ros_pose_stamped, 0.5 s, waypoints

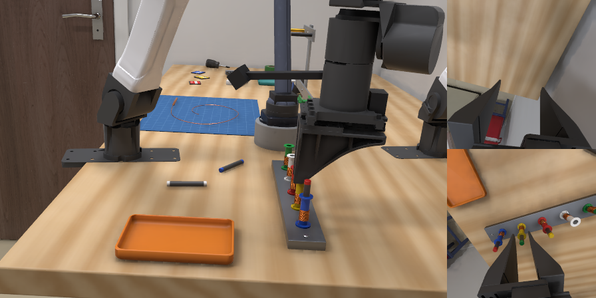R 306 -61 64, -1 0 -100, -96 27 1, 25. L 400 296 125, 1 -3 -100, 8 100 -2, 75. Camera 842 -249 281, -93 15 -32, 15 99 4
right_pose: {position: {x: 0.3064, y: -0.0608, z: 0.0644}, orientation: {x: 0.602, y: -0.798, z: 0.000, w: 0.004}}
right_gripper: {position: 0.0254}
left_pose: {position: {x: 0.3998, y: 0.2960, z: 0.1246}, orientation: {x: 0.042, y: 0.999, z: -0.013, w: 0.004}}
left_gripper: {position: 0.0750}

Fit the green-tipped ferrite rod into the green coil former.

right_pose: {position: {x: 0.3070, y: -0.0596, z: 0.0642}, orientation: {x: 0.601, y: -0.799, z: -0.002, w: 0.001}}
right_gripper: {position: 0.0000}
